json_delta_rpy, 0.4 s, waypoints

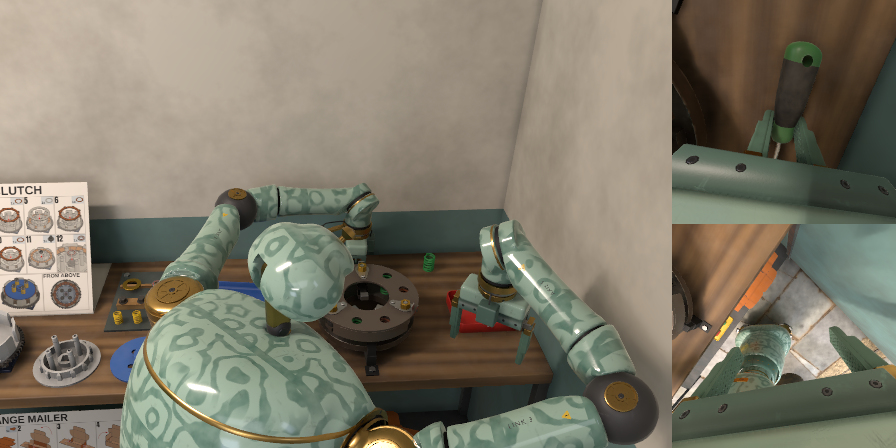R 462 -194 201, 1 0 -100, 18 -98 0, 110. L 639 265 13, -3 3 -100, 73 68 0, 26. Base. Camera -340 -542 991, 63 55 -55, 67 -74 2

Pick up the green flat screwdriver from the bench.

{"right": {"position": {"x": 0.3, "y": 0.1, "z": 0.0}}, "left": {"position": {"x": 1.8, "y": -1.4, "z": 46.6}, "grip": 0.00}, "base": {"forward": 0.1, "left": 0.1, "turn_left": 0.0}}
